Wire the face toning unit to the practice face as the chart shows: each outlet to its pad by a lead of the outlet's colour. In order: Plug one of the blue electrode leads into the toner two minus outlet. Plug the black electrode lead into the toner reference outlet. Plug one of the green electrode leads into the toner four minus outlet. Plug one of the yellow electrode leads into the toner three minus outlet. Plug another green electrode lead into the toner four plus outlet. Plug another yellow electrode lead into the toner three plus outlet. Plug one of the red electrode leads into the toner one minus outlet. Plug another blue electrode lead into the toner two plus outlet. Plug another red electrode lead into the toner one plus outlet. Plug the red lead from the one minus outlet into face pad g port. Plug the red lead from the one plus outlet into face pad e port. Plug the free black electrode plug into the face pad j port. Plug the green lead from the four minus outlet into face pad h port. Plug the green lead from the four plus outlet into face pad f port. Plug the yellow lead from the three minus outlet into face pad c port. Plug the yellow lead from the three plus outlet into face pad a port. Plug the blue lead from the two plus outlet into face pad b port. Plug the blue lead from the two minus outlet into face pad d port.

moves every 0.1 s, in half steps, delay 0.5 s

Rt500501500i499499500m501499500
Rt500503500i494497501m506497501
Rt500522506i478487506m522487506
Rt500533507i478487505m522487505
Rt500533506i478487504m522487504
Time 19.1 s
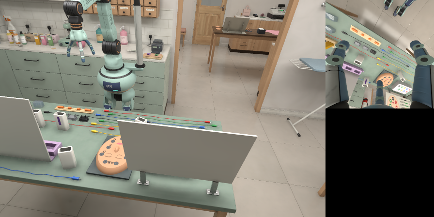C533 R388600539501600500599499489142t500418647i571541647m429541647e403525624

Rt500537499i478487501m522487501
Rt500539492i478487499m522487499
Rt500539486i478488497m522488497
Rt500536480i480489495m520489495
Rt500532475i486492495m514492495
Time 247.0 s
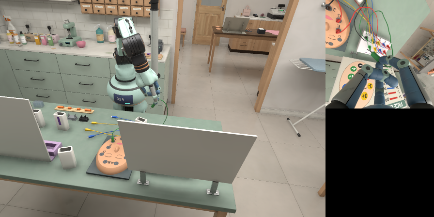C533 R498616436536593496592463487014t500528601i507503643m492503644e454555525

R381562512497500475500
R382562517497500475500
R388564518497500475500
R396570518497500477500
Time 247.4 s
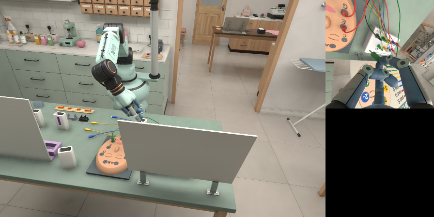C533 R478634428554584492583445488014t500528601i507503643m492503644e442562518

R424566513498500481500
R453558511498500487500
R478542506
R491528502
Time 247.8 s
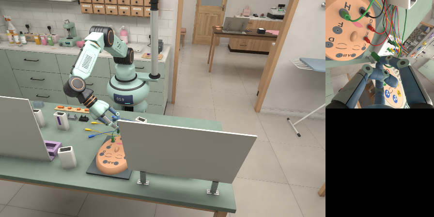C533 R456645430567573490573432490014t500528601i507503643m492503644e427566516

R498518500500500500500
R500514500
hold
hold
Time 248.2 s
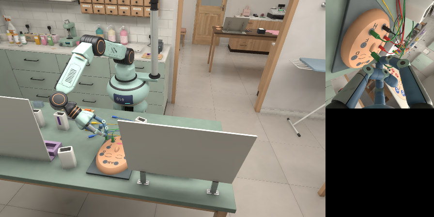C533 R439660434577563489562422491014t500528601i507503643m492503644e414577513

hold
R507510493502500498500
R513518488
R513520488
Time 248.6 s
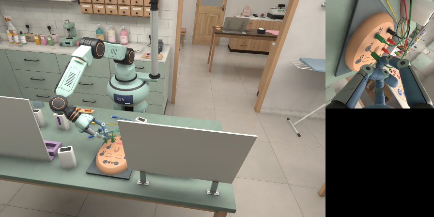C533 R438664434577562489562422491014t500528601i507503643m492503644e413580512

R510514490
R507510495
R502506498
R498504502
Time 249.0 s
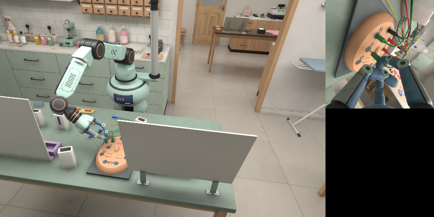C533 R439664433578562489561422491014t500528601i507503643m492503644e413581511

R495504503
hold
hold
hold
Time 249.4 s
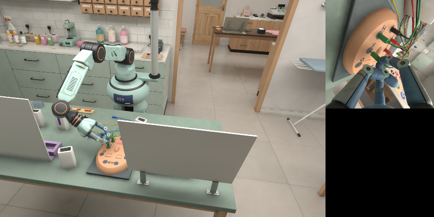C533 R441668431578562489561421490014t500528601i507504644m492503644e414584510

hold
R498508500
R496514499
R496520501
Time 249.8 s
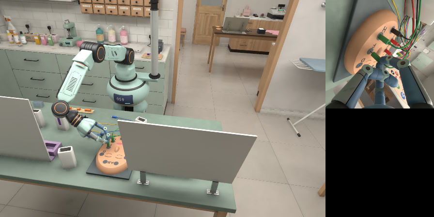C533 R441668432578562489561421490015t500529601i507504644m492504644e414584510

R495524503
R493524505
R493524503i490494494
R502522498t500500501i490492494m510491494
R509512494
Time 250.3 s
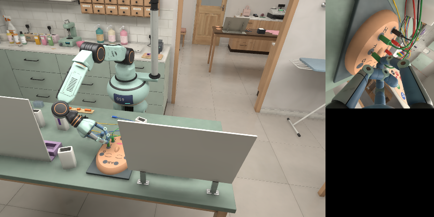C533 R440669432578562489561421491015t500528601i507506644m492505644e414585510

R511498496
R509488498
R506490499i489496494m510496495
hold
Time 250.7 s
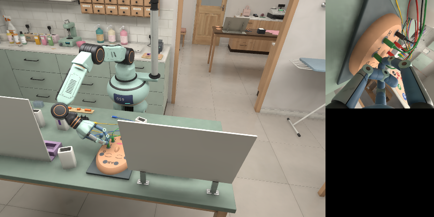C533 R439672432578561489561421491020t500528601i508510645m492510645e413587509

hold
Rt500500499i508505501m493504500
Ri509505499m491505499
Ri509505499m491505499
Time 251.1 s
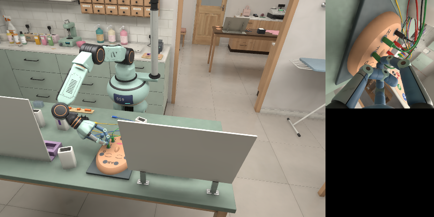C533 R440671432578562489561421490014t500528602i508504644m492504644e413586509

Rt500500501i509506501m492505501
Ri503503503m498502502
Ri499501503m501501503
Ri497499502
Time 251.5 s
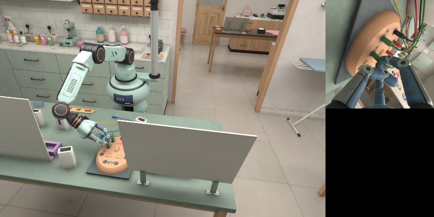C533 R441670432578562489561421490017t500529602i510504643m490504643e414586509

Ri497499501
hold
Rm501500501
hold
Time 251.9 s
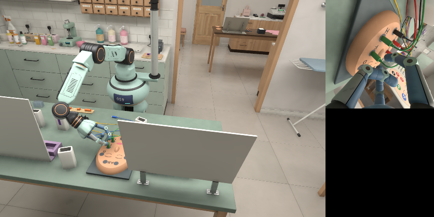C533 R441670432578562489561421490030t500529602i518510645m482509644e414586509

hold
R482486507501500504500
R464472515502500511500
R454466534503498527500
R457472552503496544500
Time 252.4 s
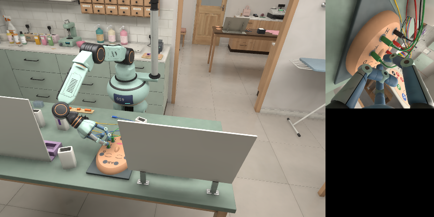C533 R441670432578562489561421490027t500529602i515509646m484509646e414586509

R467482563504496552500
R476492569505496556500
R481500572504496558500
R485504573505496556500
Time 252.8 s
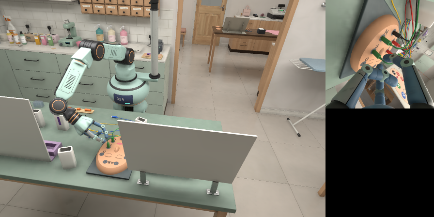C533 R435667434574567490566425490026t500529602i515509646m485509647e413582511

R487506573507496557500
R489508573506494558500
R491512574506494558500
R493514572505496556500
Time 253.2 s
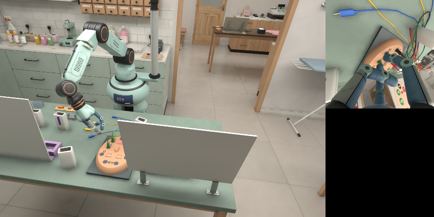C533 R428664448544590493589456490026t500529603i515509646m485509647e419562521

R493518572504496558500
R493520572504496558500
R490524567505496556500
R489530565505496556500
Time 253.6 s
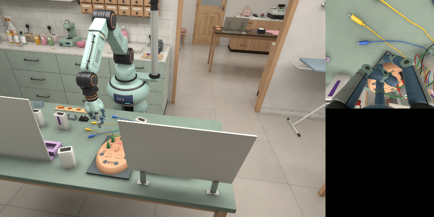C533 R424666464505600498600495492026t500529602i515509646m485509647e429548531

R487536553503496547500
R488538538501498535500
R489532522502498521500
R491524513
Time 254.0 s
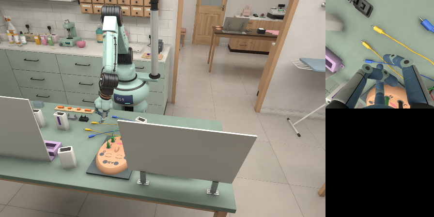C533 R421670480464593500593536495026t500529603i515509646m485509647e438544535

R495516505499500504500
R496510501
R498504500500500500500
hold
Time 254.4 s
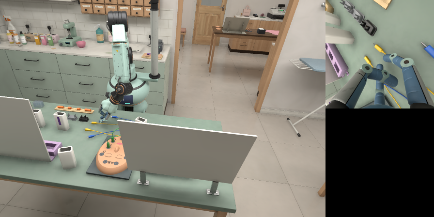C533 R417677491438578501578562498026t500529602i515509646m485509647e446549529

hold
R487512502
R477524501
R475526501
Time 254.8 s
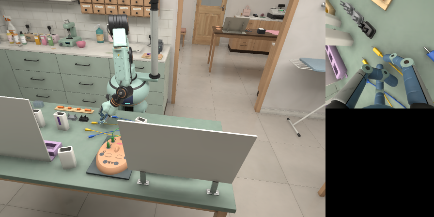C533 R416680492436577501577564499026t500529603i515509646m485509647e447553526

R482520500
R490512500
Ri500501501
Ri501503503m498504502
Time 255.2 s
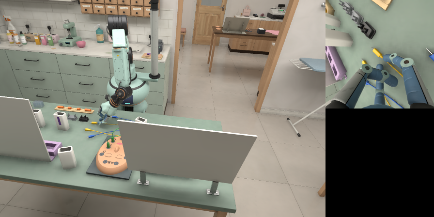C533 R414682492436577501577564499026t500529602i515509646m485509647e447553525

Ri502505504m497506502
Ri491498501m509499500
Ri480492488m519492490
Ri482493488
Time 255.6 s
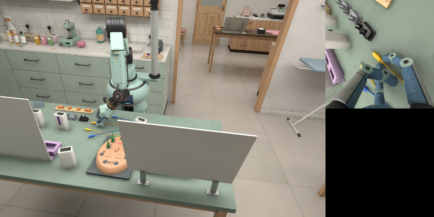C533 R411685492436577501577564499024t500529602i514507645m486506646e445556523

Ri487496490m512496492
Ri490501495m511499494
hold
hold
hold
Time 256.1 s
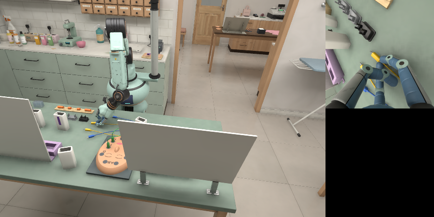C533 R411685492436577501577564499014t500529603i507502644m492504645e445556523

hold
hold
R512474500500500498500
R528444504499500494500
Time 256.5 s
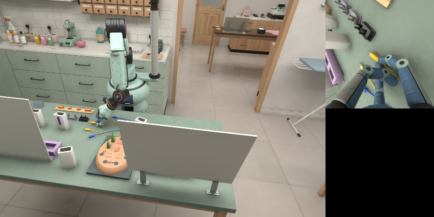C533 R411685492436577501577564499013t500528603i506502643m492503644e445556523

R549424508499502485500
R567416510500502478500
R584412511499502473500
R595416513500502471500
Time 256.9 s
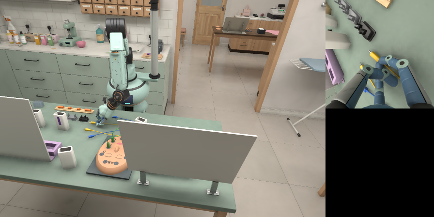C533 R411685492436577501577564499012t500529602i506502643m493503643e445556523

R602422513500502471500
R606426511500502471500
R607430508500504469500
R609430506498504469500
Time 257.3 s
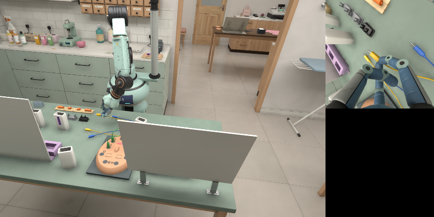C533 R423668493446584500584554498012t500529602i506503643m493503643e446543535

R608430502498502469500
R605428497500502469500
R603424486500502469500
R599422477500502469500
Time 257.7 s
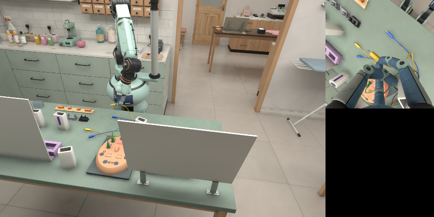C533 R446651496464593499593536496012t500529602i506503643m493503643e447532552

R594420462500502469500
R586420448498502469500
R576424430498502469500
R564432415498502469500
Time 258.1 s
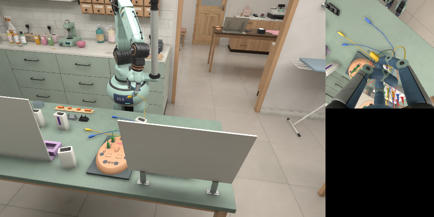C533 R469636495485599498599515494012t500529602i506503643m493503643e446528562

R551448398498502469500
R540464386498502471500
R528486375498502471500
R514508372498502469500
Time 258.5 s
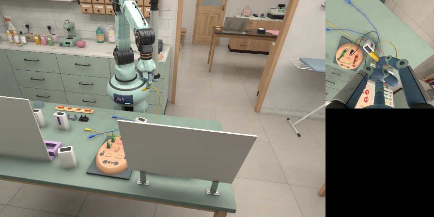C533 R489618486507600497599493492012t500528603i506503643m493503643e447528563

R497538377496502469500
R483562384496502469500
R469582400496502471500
R460594414496504471500
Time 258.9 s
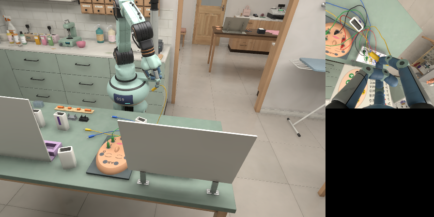C533 R501608464528596495596472491012t500529602i506503643m493503643e451535549

R450604426496504469500
R441606437496502471500
R424602452498502471500
R409592465498504471500
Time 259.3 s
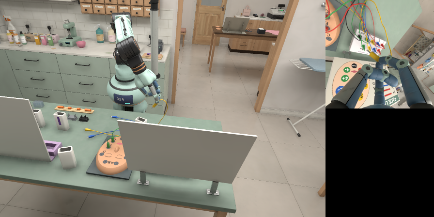C533 R500617438548588494587452491012t500529602i506503643m493503643e451550529

R397580475496504471500
R397572485497502473500
R420564490498502479500
R448554494499502485500
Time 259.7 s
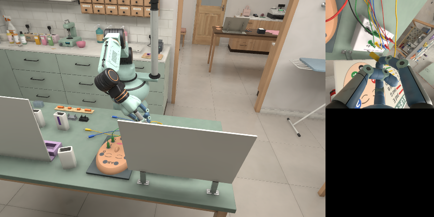C533 R489638423565575492575434491012t500529602i506503643m493503643e444567514

R474542497500500492500
R490530500
R498520500
R500512500500502500500
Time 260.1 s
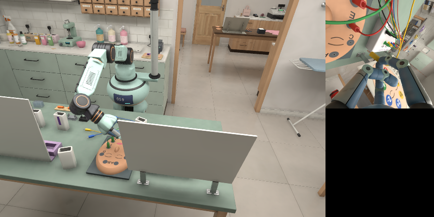C533 R468654419579560489560420491012t500529602i506503643m493503643e429584507

R500508500
hold
hold
hold
